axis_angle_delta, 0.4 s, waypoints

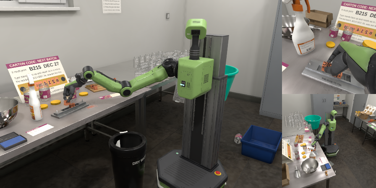R 674 -512 87, 42 9 -90, 22 -98 1, 4, tips 15 33 124, 16 60 126, 7 44 63, -10 42 56. Base. Camera 1330 810 614, -67 -67 -33, -71 71 -1

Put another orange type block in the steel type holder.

position: -0.4 -0.8 -1.9; rotation: -0.26 -0.54 -0.80 1.9; gripper: 0.0; thumb: 0.2 1.5 -0.5; index: 0.2 -1.5 -0.5; middle: 0.0 0.0 0.0; ring: 0.0 -0.1 0.1
base: 0.0 0.0 0.0
